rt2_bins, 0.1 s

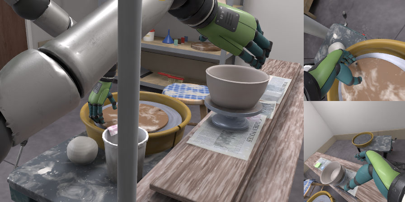R 564 -253 946, 60 57 -56, 63 -77 -10, 96, tips 15 -12 123, 21 106 124, 4 106 125, -13 107 122, -28 104 102. L 548 300 578, 45 4 -89, 89 7 45, 60, tips 15 -9 124, 21 -85 126, 4 -85 125, -13 -85 122, -28 -87 109. Camera 84 -685 1065, 52 77 -37, 84 -55 4

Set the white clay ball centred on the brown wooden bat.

0 128 128 128 128 128 128 0 128 128 128 128 128 128 128 128 128 128 128 128 128 128 128 127 128 136 131 126 123 82 128 131 128 128 125 128 128 125 128 128 125 128 129 128 129
